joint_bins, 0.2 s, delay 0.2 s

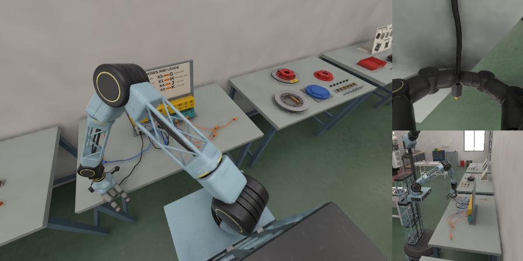R joints -26 56 31 105 -34 28 -136, 442 517 11, -13 11 -99, -85 -52 6, 0, tips 0 -13 156, 30 117 163, 0 11 159, -30 117 163. Torso joints 619. Base. Camera 9 173 914, 57 -26 -78, -41 -91 0

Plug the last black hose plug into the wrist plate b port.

128 106 112 150 130 93 156 0 128 126 130 128 124 130 128 132 131 128 124 130 128 128 128 128
